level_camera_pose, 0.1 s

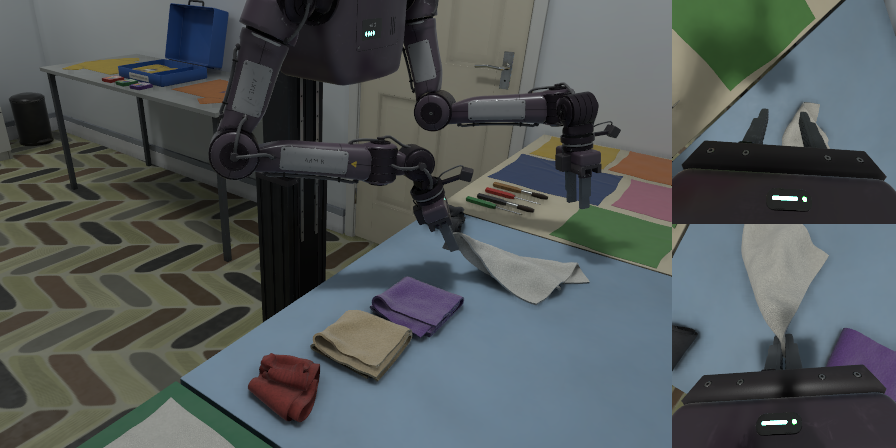R 265 565 1048, 47 88 -3, -9 2 -100, 4. L 564 499 1148, 17 98 -13, 12 -15 -98, 44. Base. Camera 1425, 1 45 90, 100 -2 0
R566641512547588497491502400004 L641625537517598487512485402044 B500500500

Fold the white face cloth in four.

R559647513544590498491502400006
